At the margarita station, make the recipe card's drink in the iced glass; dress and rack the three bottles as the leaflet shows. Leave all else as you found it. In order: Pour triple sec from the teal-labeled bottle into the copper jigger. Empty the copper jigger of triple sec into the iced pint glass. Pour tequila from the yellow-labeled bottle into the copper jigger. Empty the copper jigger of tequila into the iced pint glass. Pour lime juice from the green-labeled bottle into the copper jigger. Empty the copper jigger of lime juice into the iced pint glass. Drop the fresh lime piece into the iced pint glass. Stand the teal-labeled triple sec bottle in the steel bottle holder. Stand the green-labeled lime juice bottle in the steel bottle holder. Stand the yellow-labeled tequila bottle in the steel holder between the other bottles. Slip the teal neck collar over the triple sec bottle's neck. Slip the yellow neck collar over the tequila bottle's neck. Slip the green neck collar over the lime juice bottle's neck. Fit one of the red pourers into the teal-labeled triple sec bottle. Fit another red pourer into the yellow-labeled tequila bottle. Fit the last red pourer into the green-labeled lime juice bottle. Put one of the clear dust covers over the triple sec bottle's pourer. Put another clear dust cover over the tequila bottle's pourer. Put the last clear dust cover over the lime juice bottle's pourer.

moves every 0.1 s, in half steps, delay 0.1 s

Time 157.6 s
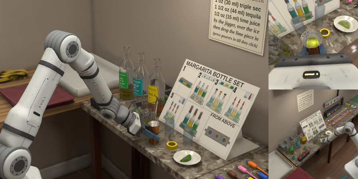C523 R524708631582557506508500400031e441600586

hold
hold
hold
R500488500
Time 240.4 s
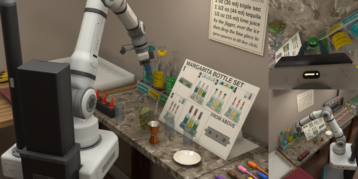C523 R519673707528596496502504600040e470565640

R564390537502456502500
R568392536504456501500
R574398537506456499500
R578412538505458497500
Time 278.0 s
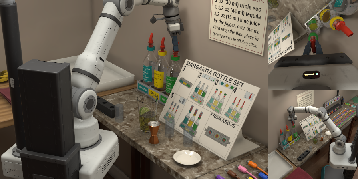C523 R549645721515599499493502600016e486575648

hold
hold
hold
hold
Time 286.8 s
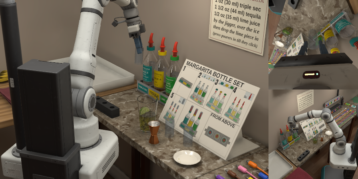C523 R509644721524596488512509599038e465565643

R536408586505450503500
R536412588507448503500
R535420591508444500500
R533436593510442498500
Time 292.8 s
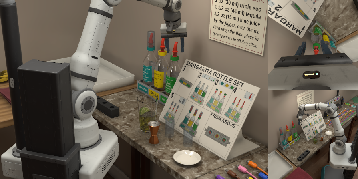C523 R546643700512597522401509514052e477561626

R490576392495474505500
R488578394495474507500
R486580394495474507500
R482580395495474505500
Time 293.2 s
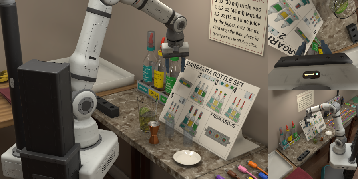C523 R544656680504598520400505497052e476559618

R480582396497474503500
R479582396497476503500
R476580403497478503500
R476574413496480501500
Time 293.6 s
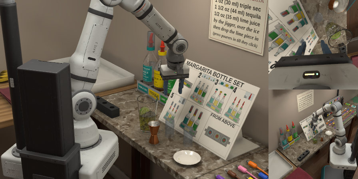C523 R539675657497598518403501477052e478558613

R481556435498484500500
R488536458498490500500
R495518479498494500500
hold
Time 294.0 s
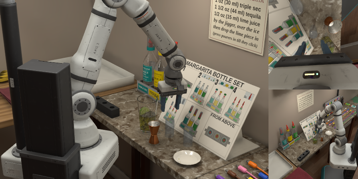C523 R536686645494598517405500468052e482559611

hold
hold
hold
hold
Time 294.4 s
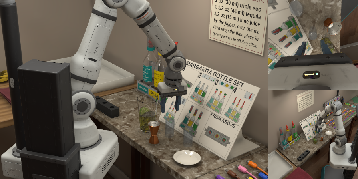C523 R536686644494598517406500467052e483559611

hold
hold
hold
hold
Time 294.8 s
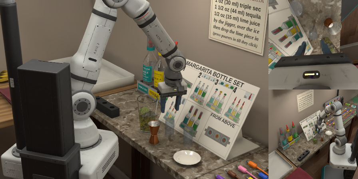C523 R536686644494598516406500467052e483559611

hold
hold
hold
hold
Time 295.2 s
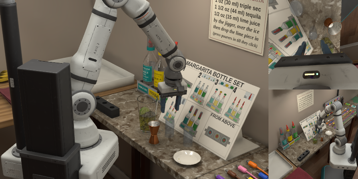C523 R536686644494598516406500467052e483559611

hold
R500516498
R500536498
R502554498
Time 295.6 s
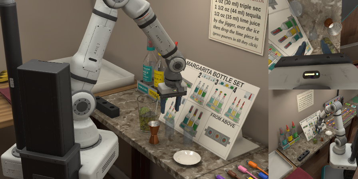C523 R536687644494598517406500467052e483560611

R502562498
R500556498
R500542500
R500522500
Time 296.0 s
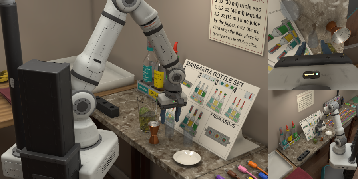C523 R536698644494598517406500467052e492564615

hold
hold
R500498500500500500497
R500500500
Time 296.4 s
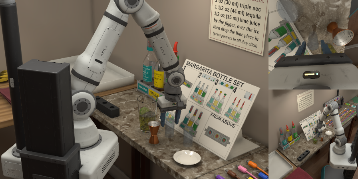C523 R536701644494598517406500467052e494565615

hold
R500500500500500500497
hold
R500500500500500500497
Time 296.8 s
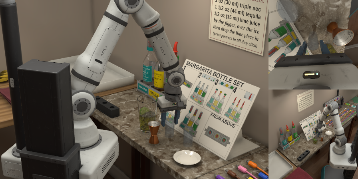C523 R536701644494598517406500467046e494565615

hold
R500500500500500500497
hold
R500498500500500500497
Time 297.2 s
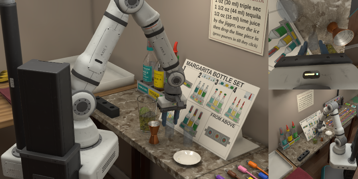C523 R536701644494598517406500467040e494565616

hold
hold
R500500500
hold
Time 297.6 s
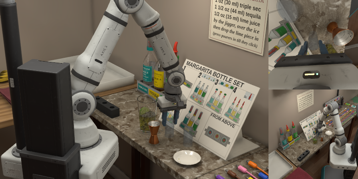C523 R536701644494598517406500467039e494565615

hold
hold
hold
hold
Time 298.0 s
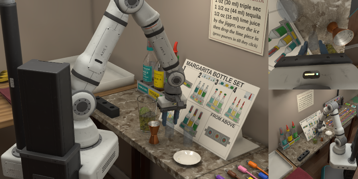C523 R536701644494598517406500467039e494565615

hold
hold
hold
hold
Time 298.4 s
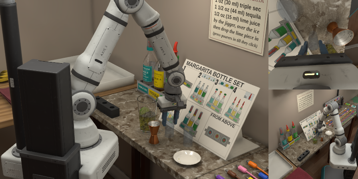C523 R536701644494598517406500467039e494565615

hold
hold
hold
R500480502500502500500
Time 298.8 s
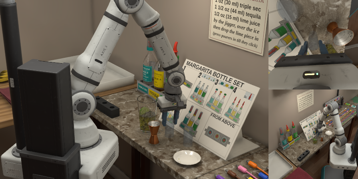C523 R536701644494598517406500467039e494565615

R502458510
R504432536503510503500
R509420566506518507500
R514410587506522509500
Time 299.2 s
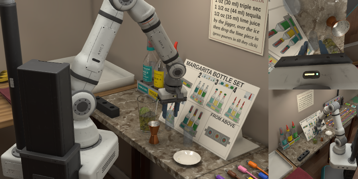C523 R536694647494598517405500470039e489563614

R513404595506524509500
R511400596506526507500
R511400594506526507500
R511400592506526507500
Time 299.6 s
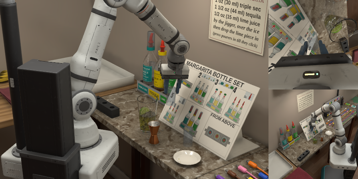C523 R539672667492597522401495489039e482560616

R512400590503528505500
R516396587501530504500
R517394582501532504500
R520392580503536503500
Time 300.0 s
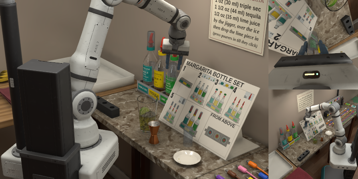C523 R542651685494597525401492509039e478559618

R517392576503540503500
R513392577500544502500
R506396583498546500500
R496410593496548501500
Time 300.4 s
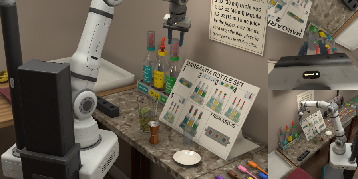C523 R545629701501596526408491537039e478560623

R485428604494548499500
R475456614490548500500
R470480622489546498500
R468502620489542498500
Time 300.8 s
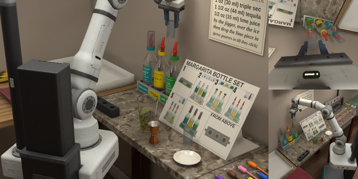C523 R542615722509598519425494566039e481566636

R469514608489538498500
R476526577494526499500
R487536544496516499500
R495542515
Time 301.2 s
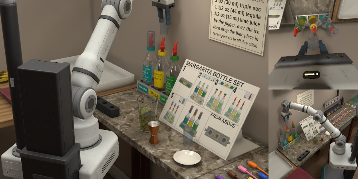C523 R537619742514599510442500582039e484580656

R497548503
R498550498502500500500
R497542497
R497524497
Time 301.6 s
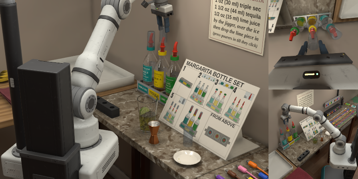C523 R536628743514598510444500583039e483580657

hold
hold
hold
hold
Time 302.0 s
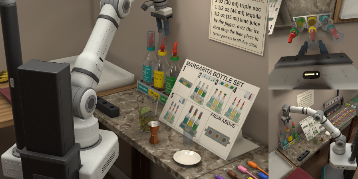C523 R536630743515598510444500583039e482579656

hold
hold
hold
hold
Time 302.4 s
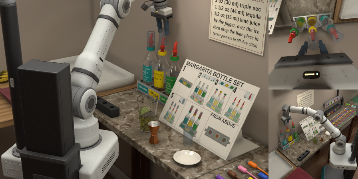C523 R536630743514598510444500583039e482579656

R500510498
R497520497
R497530497
R500532498
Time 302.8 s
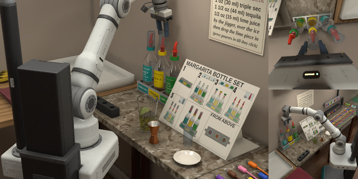C523 R536633742514598510444500583039e482579656

R500530500
R500522500
R500512498
hold
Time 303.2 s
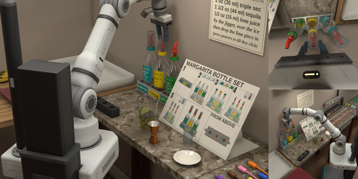C523 R536639742514598510444500583039e482579656

hold
hold
hold
R500500500500500500513
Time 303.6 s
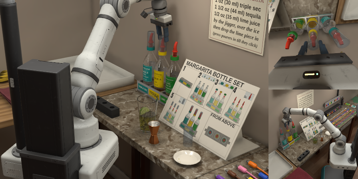C523 R536639742515598510444500583039e482579656

hold
hold
hold
hold
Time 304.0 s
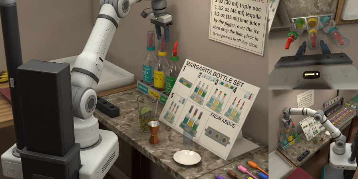C523 R536639742515598510444500583052e482579656

hold
hold
hold
hold
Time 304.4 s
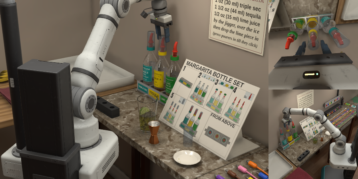C523 R536639742515598510444500583052e482579656

hold
R500482500
R500464498
R503450485500498502500
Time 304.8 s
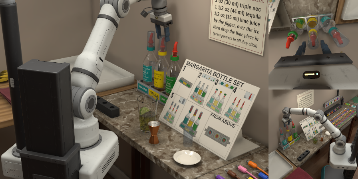C523 R536637742515598510444500583052e482579656

R509452465501496504500
R519470432501492506500
R527496404499488506500
R532518386499486506500
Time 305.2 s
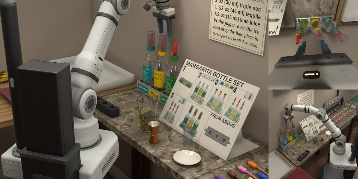C523 R538630733511599511440498580052e482575650

R529532383499486506500
R525542386499486504500
R526550388498484502500
R524556390498484502500
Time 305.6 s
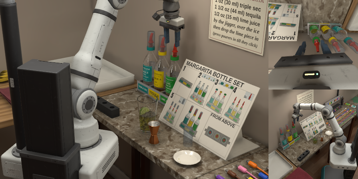C523 R544637709506599512433496574052e481566635

R522560390498486502500
R518562391500486502500
R515564392500486500500
R515564392500486500500
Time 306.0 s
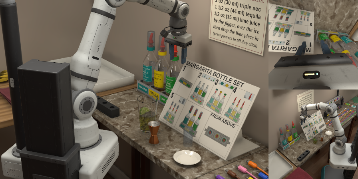C523 R548649687503599513425494566052e480561624

R515562392502486498500
R515562392502486498500
R512562391502486498500
R512562391501486496500
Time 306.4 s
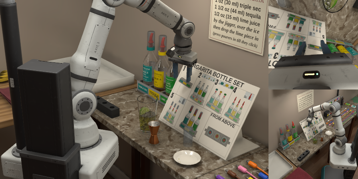C523 R551662665503599514419494558052e480559616

R512564391501488496500
R512562391499488494500
R511564393499488494500
R510560397498488492500
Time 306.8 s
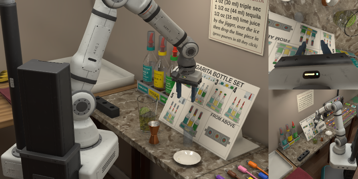C523 R553675643504599516413496550052e483559610

R508554408499490494500
R507538431499492494500
R504526454
R501512477500498498500
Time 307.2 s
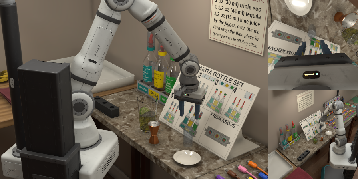C523 R554685626507598516410499544052e487561605

hold
R500500500
hold
hold
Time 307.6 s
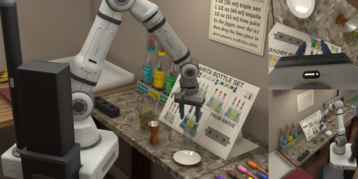C523 R554686625508598516410500544052e488561604

hold
hold
hold
hold
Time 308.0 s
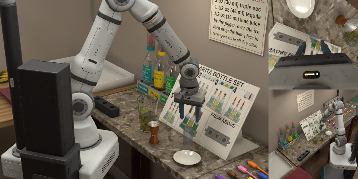C523 R554686625507598516410500544052e488561604

hold
hold
hold
hold
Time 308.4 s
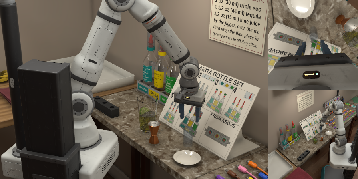C523 R554686625507598516410500544052e488561604

hold
R498516502
R498534502
R498554502
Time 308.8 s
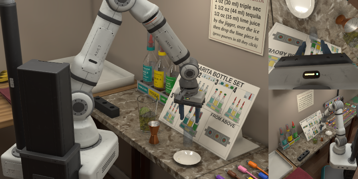C523 R554688625507598516410500544052e489561604

R498562502
R498556502
R498542500
R498522498
